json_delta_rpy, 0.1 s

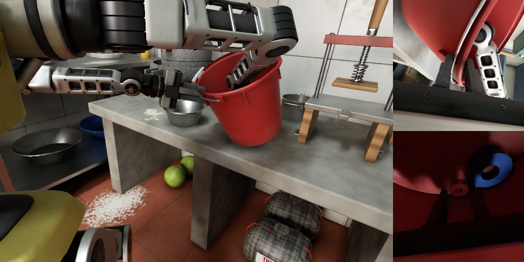R 341 -580 40, -17 -24 -95, -57 -77 30, 34. L 333 -395 207, 10 -98 -19, -1 -19 98, 20. Camera -351 -269 395, 90 -16 -42, -16 -99 3

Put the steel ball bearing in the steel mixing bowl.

{"right": {"position": {"x": 0.3, "y": -0.5, "z": -1.3}, "rotation": {"roll": 0.0, "pitch": 0.1, "yaw": -0.2}}, "left": {"position": {"x": 0.1, "y": 0.0, "z": 0.0}, "grip": 0.17}}
